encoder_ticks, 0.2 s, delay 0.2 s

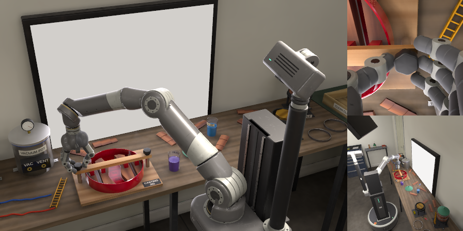R joints 65 48 25 67 -43 82 -58, 488 -531 118, 0 0 -100, 99 -11 0, 31, tips 0 -26 175, 30 20 177, 0 28 178, -30 21 177. Torso joints 680. Base. Camera 677 948 1226, -34 -79 -51, -92 40 1
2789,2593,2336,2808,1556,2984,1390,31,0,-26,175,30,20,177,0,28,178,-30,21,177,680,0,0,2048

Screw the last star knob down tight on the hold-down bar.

2733,2579,2235,2807,1640,2966,1901,16,0,-21,174,30,20,177,0,22,177,-30,21,177,680,0,0,2048
